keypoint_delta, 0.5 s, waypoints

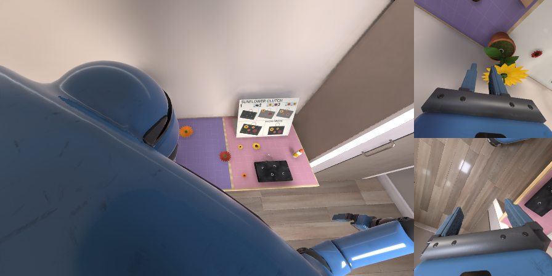R 618 719 -38, 0 100 0, -71 0 71, 94. L -390 700 628, -20 91 37, -88 0 -47, 29. Base. Head 45 60. Camera 954, 0 87 50, 100 0 0

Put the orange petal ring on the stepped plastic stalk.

R500500500 L656609480516501518523500501 B500500500
